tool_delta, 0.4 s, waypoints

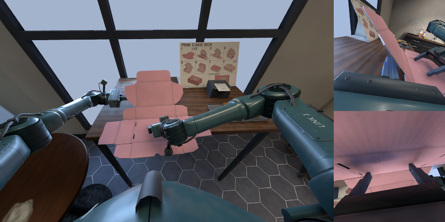R -28 404 350, -25 66 71, -94 0 -33, 104. L -179 348 505, 98 7 21, 21 0 -98, 0. Base. Head -6 42. Camera 1262, 0 67 74, 100 0 0

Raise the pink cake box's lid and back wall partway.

R512499508499505502500 L548560494499501500501 B500500500 E500497
